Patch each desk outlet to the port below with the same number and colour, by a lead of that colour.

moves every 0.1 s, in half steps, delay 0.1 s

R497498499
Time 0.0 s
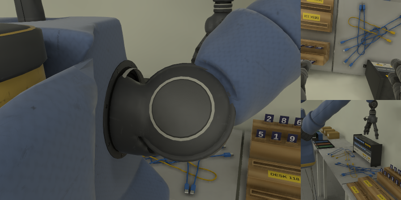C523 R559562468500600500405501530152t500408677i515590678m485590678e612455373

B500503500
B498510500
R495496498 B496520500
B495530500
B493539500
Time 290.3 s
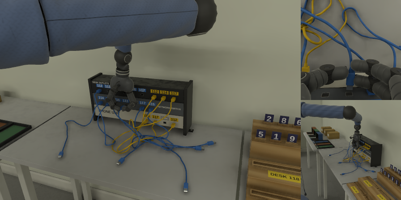C523 R460627519488599505407487534005t500484658i515509660m485515660e528513427

hold
hold
hold
R499496503500496500500
R501496506500492500500
R500496509
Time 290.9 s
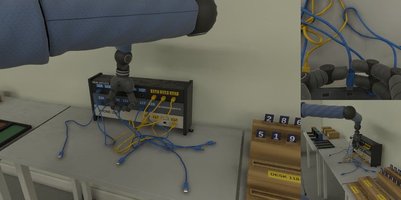C523 R460627519488599505407487533005t500484659i515509660m485515660e528513427

R500496509
R501498506
R502498504
R502498504
R500498504
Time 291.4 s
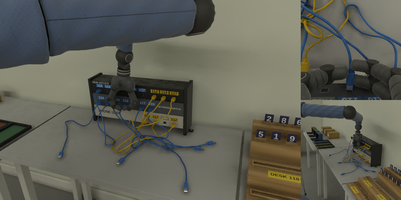C523 R461627521488599505406487531005t500484659i515509660m485515660e527513428

R500498504
R500498504
R501498506502500495500
R500496509504500489500t500518489i500486492m500484491
R500496509t500520487i500484491m500482490
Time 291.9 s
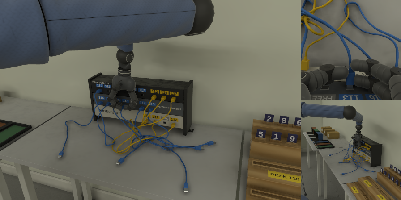C523 R462627522489599505406488531005t500484659i515508659m485516661e526513429

Rt500522485i500483490m500481489
hold
Rm500481489
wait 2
R500498504503500497500
R502498508506500495500
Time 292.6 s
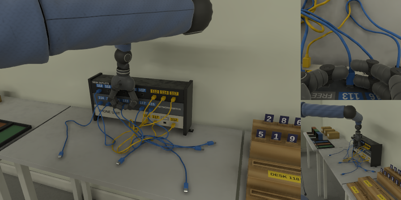C523 R462627523491599506405490530005t500484659i515508659m485515661e526513430

R501498511507502497500
R501498513505502497500
R503498516
R504498518
R504498518
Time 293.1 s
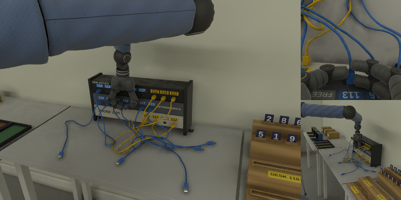C523 R462627524493599511405490530005t500484659i515508659m485515661e526513429

R507498519
R507498521
R508498523
R509498524
R511498528
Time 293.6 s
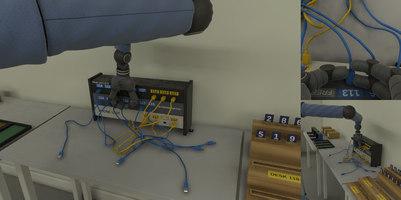C523 R462627525493599511405490530005t500484659i515509659m485515661e526514430

hold
hold
R503498512
R499498498
R497498495
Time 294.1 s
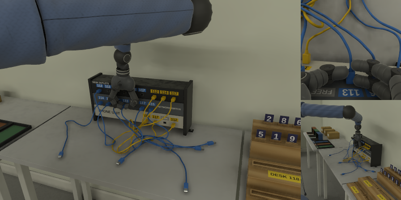C523 R462627525493599511405490530005t500484659i515509659m485515661e526514429

hold
R497498497
R497498497
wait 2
Rt500519487i500485492m500483490
Rt500510493i500495496m500492494
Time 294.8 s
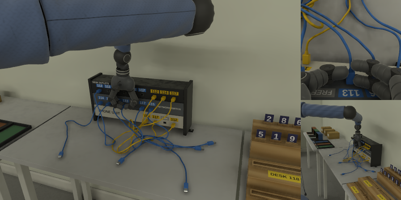C523 R462627525493599511405490531005t500484659i515509659m485515661e527514429

Rt500498499i500507500m500502498
Rt500493500i500512501m500506499
Rt500492500i500512501m500506499
R497498499m500505500
Rt500498500i500503501
Rm500503501
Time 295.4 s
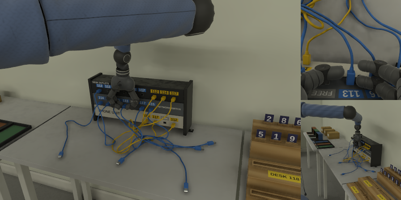C523 R462627525493599511405490530022t500477659i515522660m485521659e527514429

Rt500501500i500499500
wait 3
R494486492m500502502e502490499
R489464476
R485446452t500497500i500502500m500503501
R484440422m500501500
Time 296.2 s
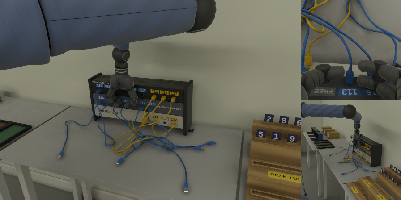C523 R461623522494599511405491530022t500477659i515521660m485523661e527511428

R507452404499506498500i500503500m500501499
R548474403499516498500e549488416
R583490413497524499500e555494400
R604490424498530501500e552500393
R612484433497534499500e546500395
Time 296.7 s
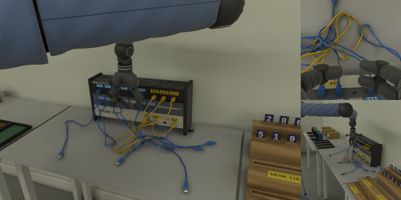C523 R469615500496599512409491540027t500475659i515524660m485524660e539507408

R615478439497536499500e539494398
R616478442497540499500
R618480441497544497500
R617480444497544497500
R616478445497544497500
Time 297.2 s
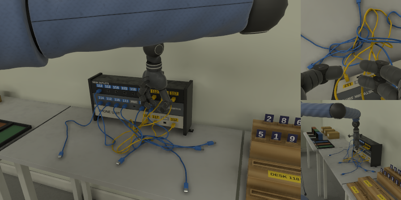C523 R504610483501599511431492572027t500475659i515524660m485524660e549506380

R616476447497546497500e516498420
R619476448497546497500e512496426
R618476450498546496500e508498435
R620474454497544497500e507500439
R587496478497542499500e501494482
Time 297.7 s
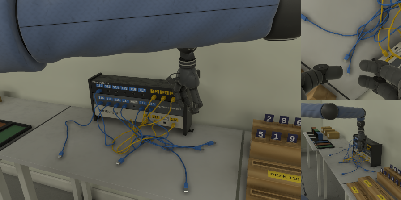C523 R536605469505600508466494594027t500475659i515524660m485524660e553506359

R525538517497540499500e495480537
R484580538497538497500e492484570
R480608529498534496500e491512568
R491622509499528498500e496534544
R497620499502524499500
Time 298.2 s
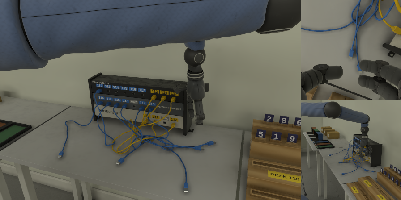C523 R542622472507600503500497600027t500475659i515524660m485524660e552504366

R497598497502516499500
R495576498
R494544501
R496518500502500499500
hold
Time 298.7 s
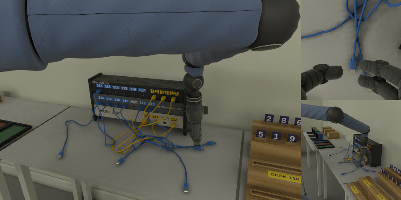C523 R542643472508600502509497600027t500475659i515524660m485524660e551513372

hold
hold
R480506505500496500500
R467518509500494500500
R477534508500492500500
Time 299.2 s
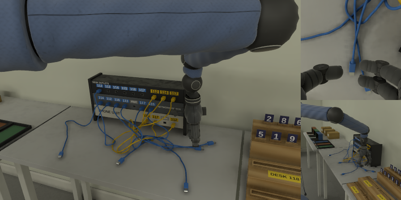C523 R539645473507600503508497600027t500475659i515524660m485524660e551513373

R503542503500490500500
R518536496
R519522493
R508508490502504499500
R500500480500508500500
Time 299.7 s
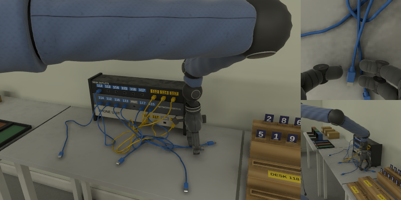C523 R541654473507600503503497600027t500475659i515524660m485524660e550517376

R494498478500512500500
R495502480500514500500
R493506481500514500500e501504493
R493506481500514500500e501504493
R492504484500512500500e501506493
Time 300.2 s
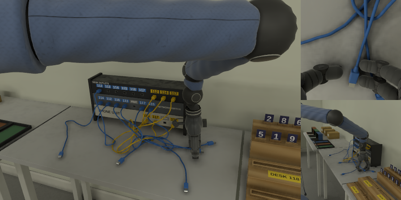C523 R540655468507600502515497599027t500475659i515524660m485524660e551518372

R493504485500510500500e501506493
R495504489500506500500i500499500e500502500
Re499504503
hold
Rt500499501
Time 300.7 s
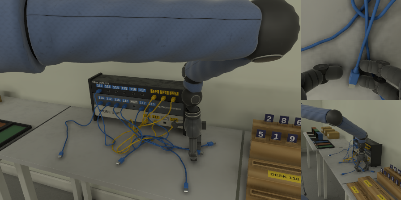C523 R540656466507600502521496598027t500475658i515525659m485524660e551518370

R498502496499502498500
R497504497499510498500i500498501
R493504499499518498500
Rt500503501i500496501m500496500
R497502497498506501500t500504501i500496501m500495500
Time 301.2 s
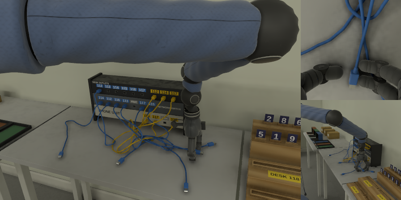C523 R539656467508600502529496596026t500475658i515523659m485524660e551518371

Ri500496501
Rt500503500i500495500m500495500
Rt500503500m500495500
Rt500503500i500496500m500495500
Rt500503501i500496501m500495500
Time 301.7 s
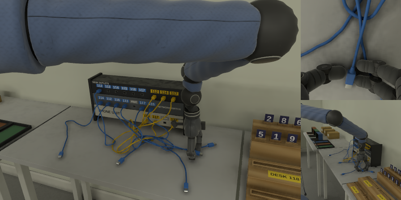C523 R539656467507600501530497595015t500480658i515519659m485517660e551519371

Rt500503501i500496501m500495500
Rt500498501i500496501m500500499
Rt500498500i500495500m500501499
Rt500499500i500499500m500499499
Rt500508496i500495497m500492497
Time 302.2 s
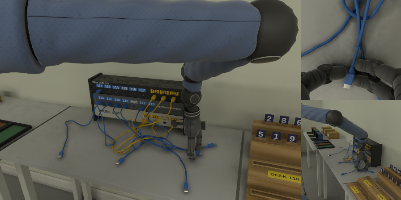C523 R539656467507600501530497595012t500481658i515515660m485515660e551519371

Rt500516491i500489494m500486493
Rt500521487i500484491m500482490
hold
hold
R495500498t500518489
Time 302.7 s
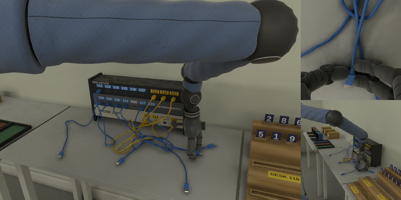C523 R539656467507600501530497595006t500485657i515513658m485513659e551519371

R486496498499496498500m500482490
R475488498499492498500
R465472501500488500500
R462458504500484500500t500517490i500487494m500482491
R475448503500484500500t500514492i500489495m500485493e501482497
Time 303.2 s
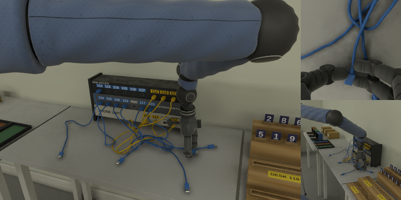C523 R535654466508600501526497597006t500485657i515513658m485513659e551518371

R487446501500486500500t500513493i500490496m500486494e502476495
R495464498m500486493e501484497
R497486499i500489495e500502500
Re499506503
hold
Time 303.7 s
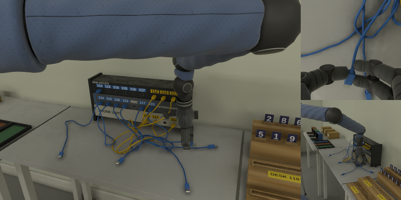C523 R532644467508600502516496599006t500485657i515513659m485513660e552514370

hold
hold
hold
hold
hold
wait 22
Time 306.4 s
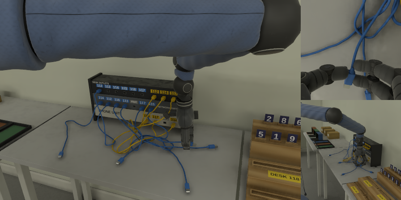C523 R532644467508600502516497599006t500485657i515513659m485513660e551514370

hold
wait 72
R489474494500496500500
R480448489500490500500
R470422487502484499500
R464410484501480497500t500516490i500487493m500484491
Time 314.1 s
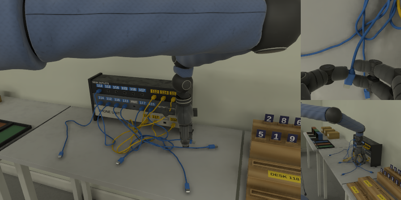C523 R530640466507600503513496599006t500485657i515513659m485513660e552513368

R454404481499476498500t500518489i500486492m500482490e503468477
R442414480499470498500t500520488i500484491m500480489e502472481
R424462482500466500500e499490498
R405510489500464500500e497504523
R391526502500462500500e493508547
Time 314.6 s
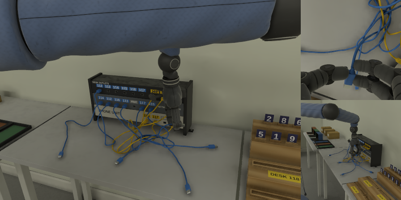C523 R517620462508599506489494599005t500485657i515513659m485513660e553506362

R385514518502462499500e490500564
R387504528502460499500
R389496536504458500500
R390500537503458501500
R394496542503458501500t500518489i500485492m500481490e476500582
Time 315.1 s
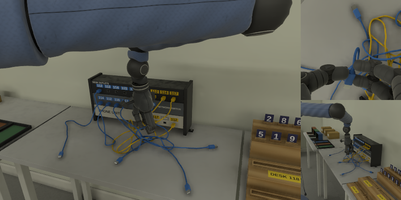C523 R491624466507599510458494591005t500485657i515513659m485513660e549507380

R395496548504456500500t500516490i500487493m500483491e472498583
R395496550505458502500t500514492i500489494m500485492e468500583
R394498553503458503500e464506585
R400496555503460503500t500516491i500487493m500483491e463504578
R401488558503460503500t500518489i500486492m500481490e459502578
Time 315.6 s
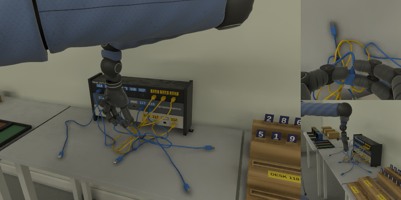C523 R461624480502599515424491565006t500485657i515513659m485514661e540506405

R406476559503462501500t500520487i500484491m500480488e459492574
R410460563503464503500e458484568
R420450565503466503500e458478561
R434442572503468503500e463474550
R453436581503472503500
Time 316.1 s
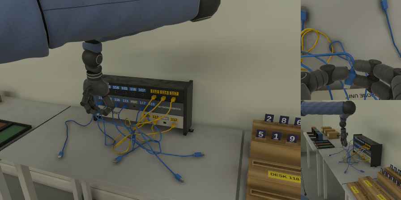C523 R437618496495598516407489535005t500485657i515512659m485513661e528503426

R487452587503478503500
R515474590503482501500
R527498582e486500517
R525514568
R520512548502500499500
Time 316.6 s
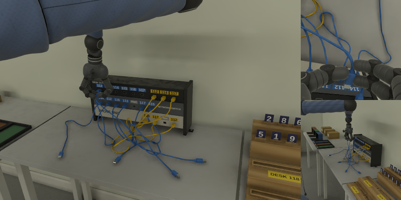C523 R435609519490598516402487516005t500485657i515512659m485513661e521498435

R512506532
R506500517t500518489i500486492m500481490
Rt500515491i500488493m500483491
Rt500514492i500489494m500485492
hold
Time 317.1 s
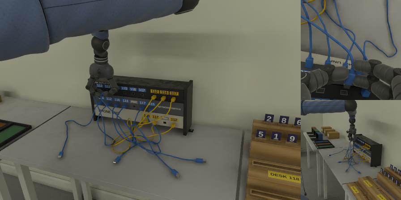C523 R438611527490598517402487516005t500485657i515512659m485513661e519499437

hold
hold
hold
hold
hold
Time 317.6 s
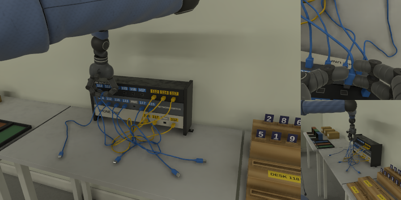C523 R438611527490598517402488516005t500485658i515513659m485513661e519499437

hold
hold
R500494504498498501500
R503494507
R504494509
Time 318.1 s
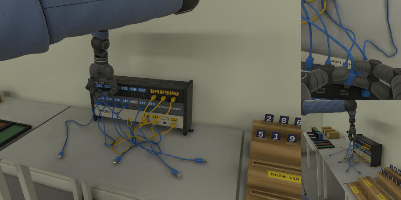C523 R438611528490598517402487515006t500485658i515513659m485513661e519499437

R501496506
R499496507
R500498504
R500498504
R500498504
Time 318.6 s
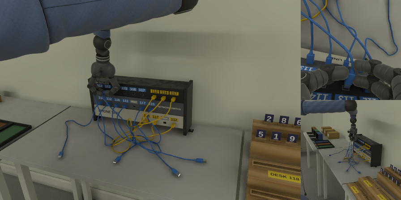C523 R439611530490598516402487515006t500485658i515513659m485513661e519499438

R500498504
R500496504
R499496507499500498500
R500496509498500496500t500516491i500487493m500483491
R501496506500500496500t500518489i500486492m500481489
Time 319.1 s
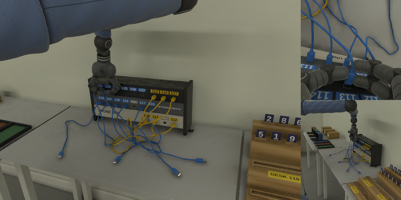C523 R440611531490598516402487515006t500485658i515513659m485514661e518499439

R500498504t500520487i500484491m500480488
Rm500479488
hold
hold
R501498506
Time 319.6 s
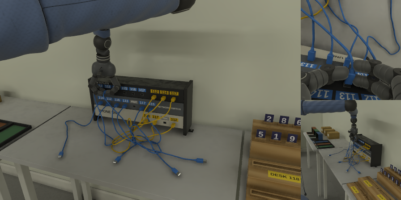C523 R440611531491598516402489514005t500485658i515512659m485514661e517499439

R501498511
R501498513
R502498514
R502498514
R504498518
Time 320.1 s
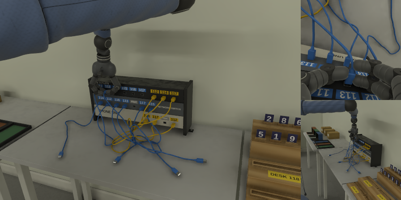C523 R441611532491598516402489514005t500485658i515512659m485514661e517499440

R505498520499502498500
R506498523
R507498525
R508498527
R509498529
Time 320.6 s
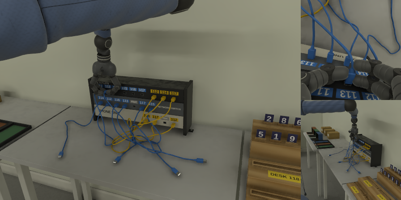C523 R441611533491598516402489514005t500485658i515513659m485514661e516500440

R511498533
hold
hold
hold
hold
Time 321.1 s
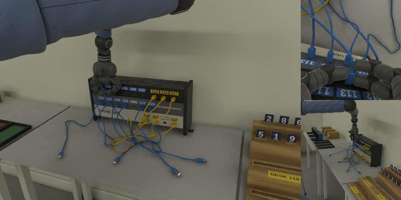C523 R441611533490598516402488514005t500485658i515513660m485513661e517500440

R503496512e491488509
R497496499
R497496497t500514491i500489493m500486491
Rt500502497i500500498m500498496
Rt500494500i500507500m500506498
